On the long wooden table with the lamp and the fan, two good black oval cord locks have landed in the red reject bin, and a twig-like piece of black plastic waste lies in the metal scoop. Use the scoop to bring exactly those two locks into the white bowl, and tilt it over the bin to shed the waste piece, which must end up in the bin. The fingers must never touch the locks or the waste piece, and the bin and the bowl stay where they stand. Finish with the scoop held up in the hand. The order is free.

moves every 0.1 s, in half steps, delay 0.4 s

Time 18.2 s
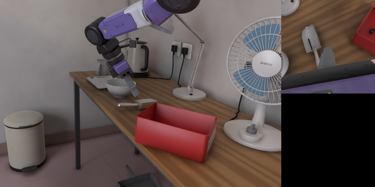C518 R500577460550584519534501406000e520486391

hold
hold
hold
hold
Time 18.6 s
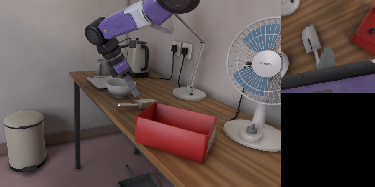C518 R500577460550584519534501406000e520486391

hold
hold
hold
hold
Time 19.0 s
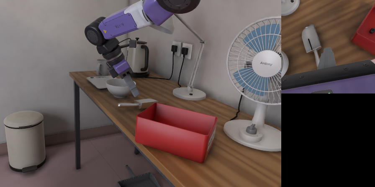C518 R500577460550584519534501406000e520486391

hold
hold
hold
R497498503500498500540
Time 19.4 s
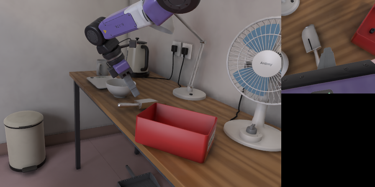C518 R500577460550584519534501406000e520486391

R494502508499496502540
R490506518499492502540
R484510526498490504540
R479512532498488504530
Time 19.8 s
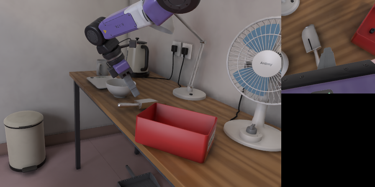C518 R500577460550584519534501406000e520486391

R480514535498486504500
R484520532498486504500
R490526528498488504500
R500532524498492504500
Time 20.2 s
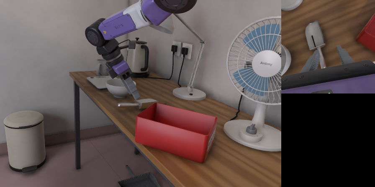C518 R497579466547586521541500409066e518486395

R509538519499496502474
R514536513
R512528507
R509516504
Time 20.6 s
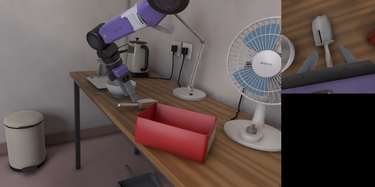C518 R495586473543587523548500412066e514487398

R504508502
hold
hold
R499498497502500501460
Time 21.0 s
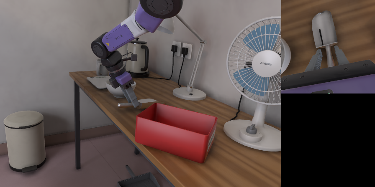C518 R498592475543587523548500413040e511489399

hold
hold
hold
hold
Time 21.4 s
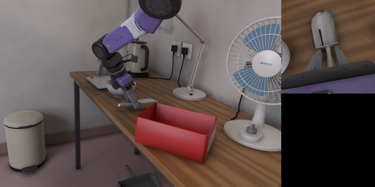C518 R498593475542587524549500413040e511490399

hold
R501492498
R501486498502500496500
R501476494502500494500e507488503
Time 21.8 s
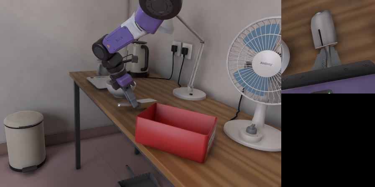C518 R498593475542587524549501413016e511490399

R497468486502502494500
R501458472502508494500
R500454459504514495500
R503452447503518497500
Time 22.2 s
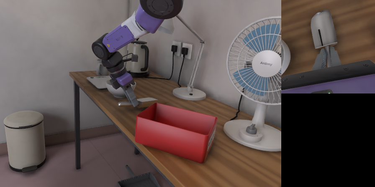C518 R498591475544586525549500413016e512489399

R505454439501518498500
R506452437501520498500e527486479
R506452437501522498500e529470493
R507458438501522498500e524474489
